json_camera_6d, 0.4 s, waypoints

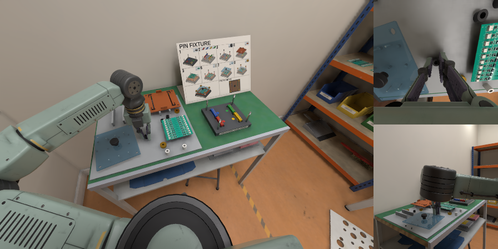R -177 44 595, 0 67 75, 98 -15 13, 14. Base. Camera 503, 0 -67 -74
{"arm": {"position": [-0.177, 0.044, 0.595], "rotation": [-0.198, -0.730, 0.654, 0.980, -0.149, 0.130], "gripper": 0.014}, "base": [0.000, 0.000, 0.000]}

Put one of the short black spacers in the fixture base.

{"arm": {"position": [-0.121, -0.016, 0.539], "rotation": [0.022, -0.746, 0.666, 1.000, 0.014, -0.018], "gripper": 0.000}, "base": [0.000, 0.000, 0.000]}
